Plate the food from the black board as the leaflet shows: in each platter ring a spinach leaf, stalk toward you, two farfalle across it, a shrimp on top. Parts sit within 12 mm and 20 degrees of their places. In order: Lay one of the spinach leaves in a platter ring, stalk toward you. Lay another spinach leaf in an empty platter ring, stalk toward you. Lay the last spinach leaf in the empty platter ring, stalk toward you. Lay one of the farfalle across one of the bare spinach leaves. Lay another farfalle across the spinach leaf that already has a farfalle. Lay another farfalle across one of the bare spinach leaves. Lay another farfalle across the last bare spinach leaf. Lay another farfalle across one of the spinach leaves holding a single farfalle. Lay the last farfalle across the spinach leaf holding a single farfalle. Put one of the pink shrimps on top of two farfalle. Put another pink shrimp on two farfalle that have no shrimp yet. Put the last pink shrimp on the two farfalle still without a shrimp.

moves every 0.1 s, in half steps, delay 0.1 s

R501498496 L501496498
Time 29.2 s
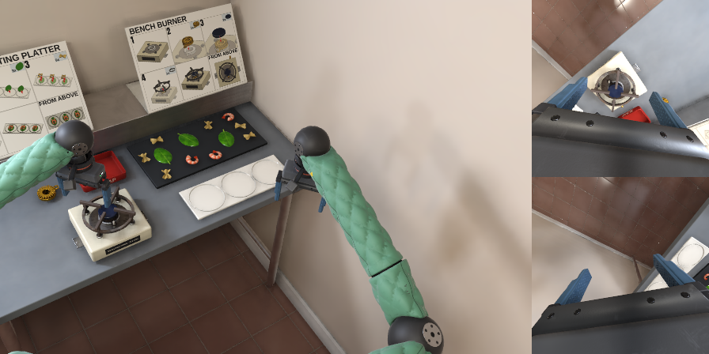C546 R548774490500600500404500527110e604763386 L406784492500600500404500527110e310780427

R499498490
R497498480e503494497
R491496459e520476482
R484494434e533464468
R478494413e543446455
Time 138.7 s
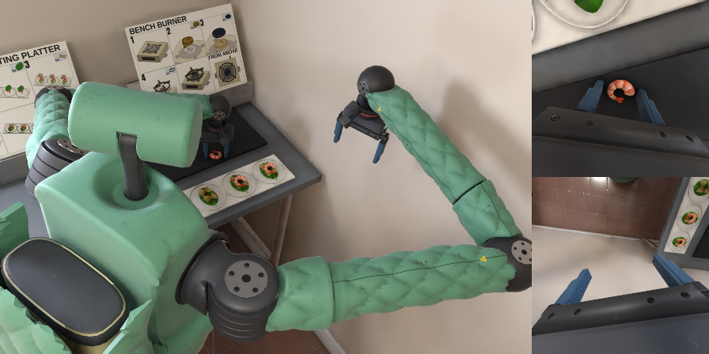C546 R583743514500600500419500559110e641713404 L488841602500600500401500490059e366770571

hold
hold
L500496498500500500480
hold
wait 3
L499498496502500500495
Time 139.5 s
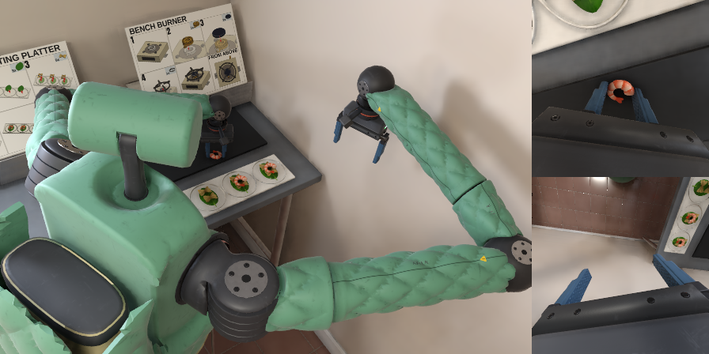C546 R583743514500600500419500559110e641713404 L488841602500600500401500490044e366770570

hold
hold
hold
L502482498
L502468498500502500500
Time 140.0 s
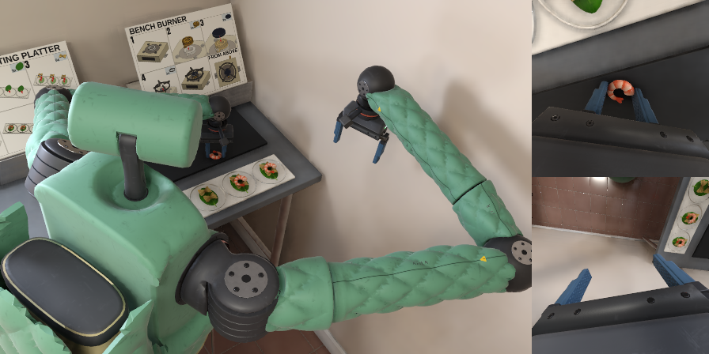C546 R583743514500600500419500559110e641713404 L488840601500600500401500490044e366769571

L498454490500514500500
L496450478500532500500
L497458462500560500500
L497474450500584502500
L496488440500600502500e505484507
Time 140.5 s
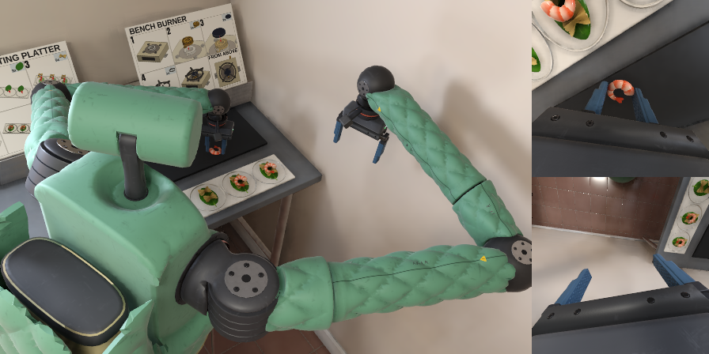C546 R583743514500600500419500559110e641713404 L488830595500600501405500530044e363765571

L495494436498608500500e503484506
L497496438498606500500e503490506
L497498436500608500500e505492505
L495498438500608500500
L495496436500610500500
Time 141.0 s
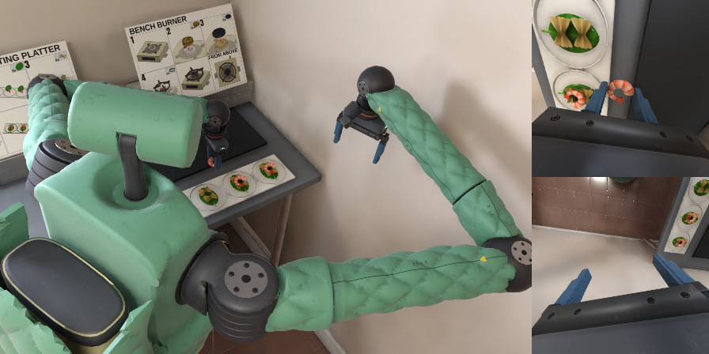C546 R583743514500600500419500559110e641713404 L487830578500600500473500596044e361760572

L495496436500606500500
L495496436500606500500
L495496436500608500500e514490508
L496498440500604500500e518488509
L497500446500594500500
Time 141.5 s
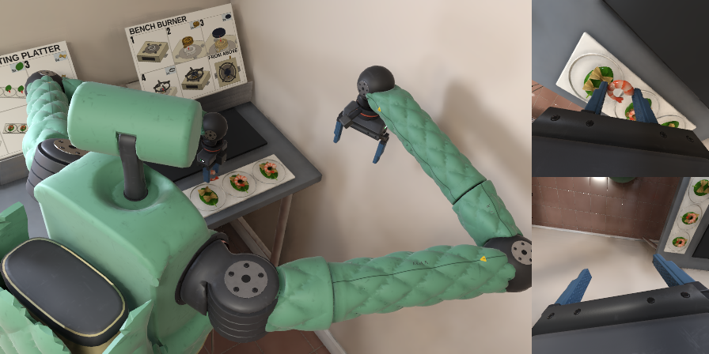C546 R583743514500600500419500559110e641713404 L486830563500600500564500577044e361757573

L497504450500584500500
L497504460500566500500
L497504470500550500500
L499504480500534500500
L500502486500520500500
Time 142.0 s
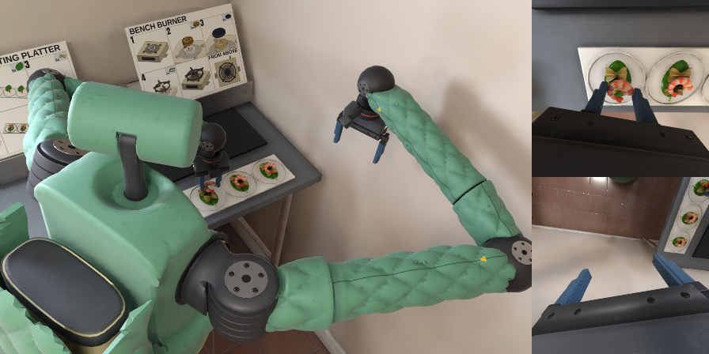C546 R583743514500600500419500559110e641713404 L486831553500600500595500531044e362757574

L499500492500510500500
L499498496
hold
hold
L500514498
L500530498
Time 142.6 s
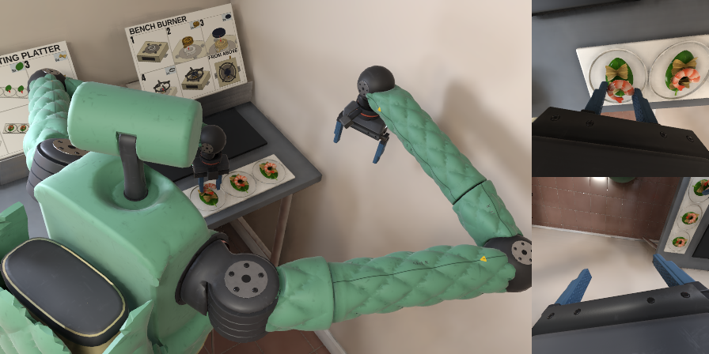C546 R583743514500600500419500559110e641713404 L486832553500600500596500526044e362757574

L500530498
L500516498
hold
L498500498
hold
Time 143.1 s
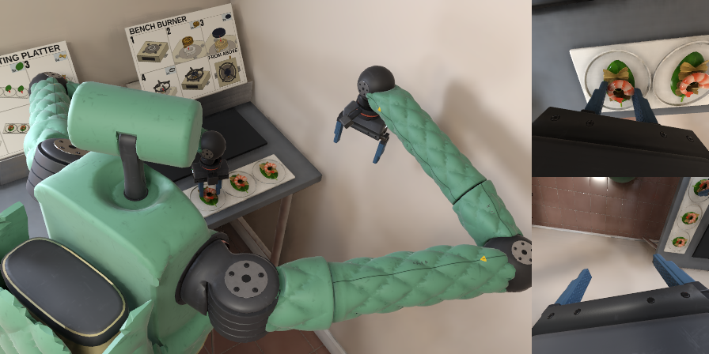C546 R583743514500600500419500559110e641713404 L486838553500600500596500527044e363760573

L500498498
L500498498500500500540
L500496498500500500540
L500496498500500500540
L500496498500500500540
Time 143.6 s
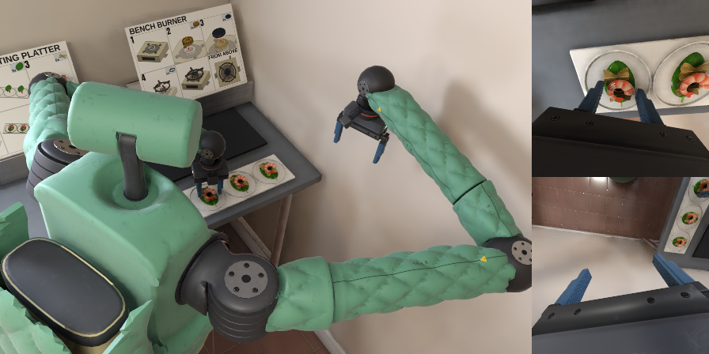C546 R583743514500600500419500559110e641713404 L486838553500600500596500527078e363760573

L500498498500500500532
hold
hold
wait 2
L500496498
L500494498
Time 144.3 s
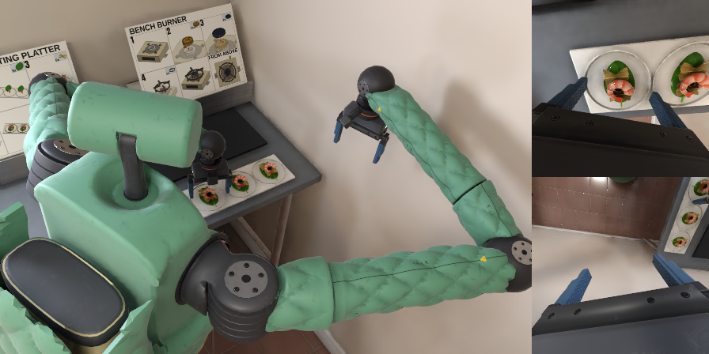C546 R583743514500600500419500559110e641713404 L486838553500600500596500527110e363760573

L500486498
L499476496
L499454496
L502432498
L511412502e517466515
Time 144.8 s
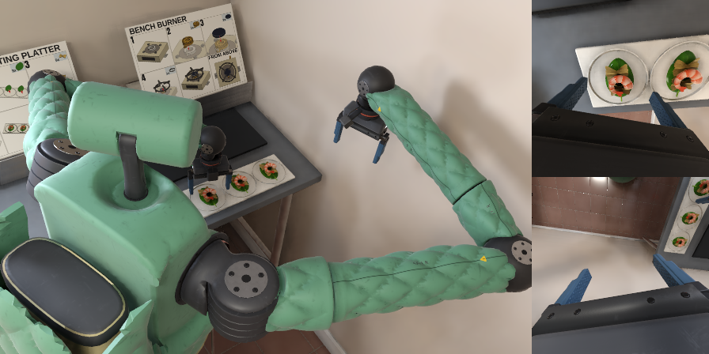C546 R583743514500600500419500559110e641713404 L486829553501600500596499527110e362757574

L523406506
L547404516
L567414523500500502500
L576428528
L573442526
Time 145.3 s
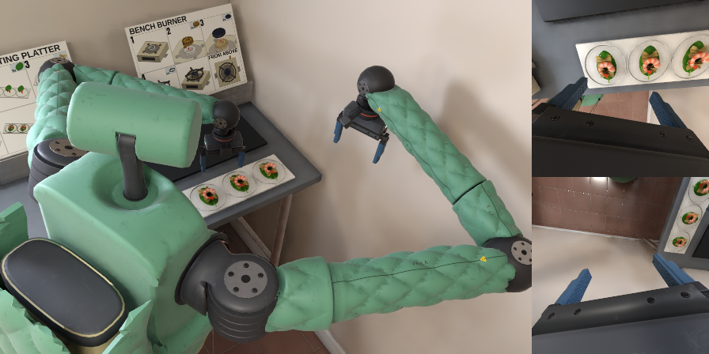C546 R583743514500600500419500559110e641713404 L499806558500600500596500527110e375750580

L554462519
L532474511
L513488502
hold
hold
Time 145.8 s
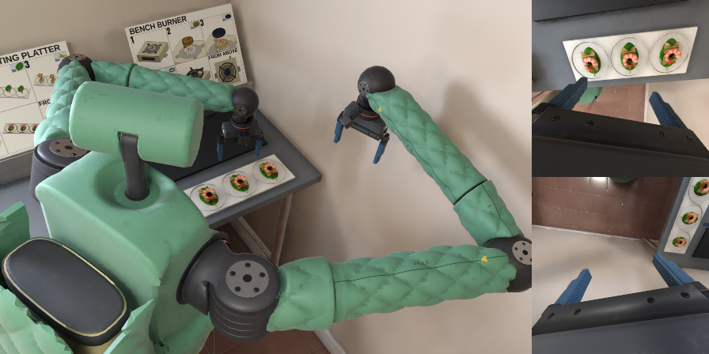C546 R583743514500600500419500559110e641713404 L507801561500600500596500527110e383748582

hold
hold
hold
L498498500
hold
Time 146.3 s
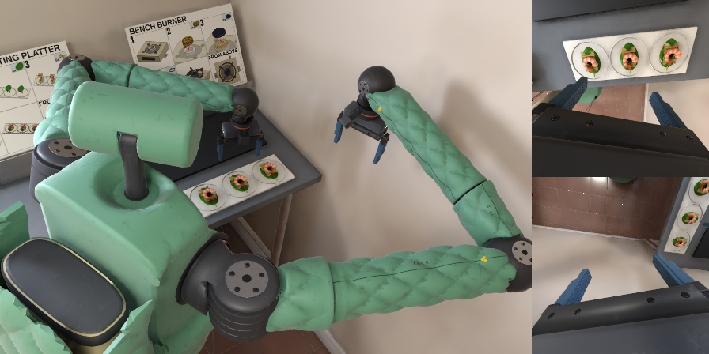C546 R584743514500600500419500559110e641713404 L507801561500600500596500527110e383748582

hold
hold
hold
hold
hold
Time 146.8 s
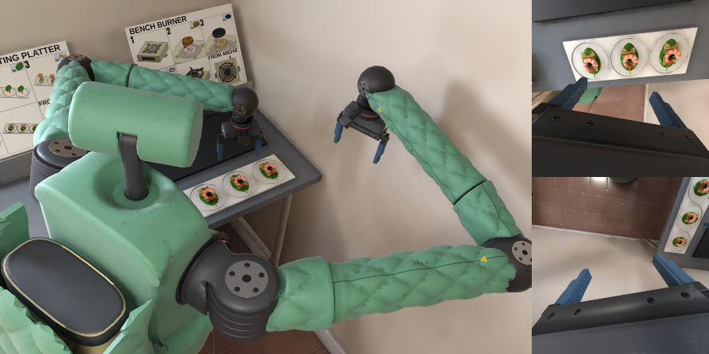C546 R583743514500600500419500559110e641713404 L507801562500600500596500527110e383748582

hold
hold
hold
hold
hold
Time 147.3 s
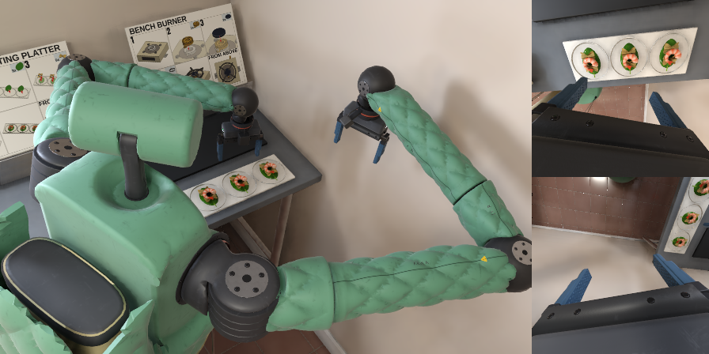C546 R583743514500600500419500559110e641713404 L507801562500600500596500527110e383748582

done
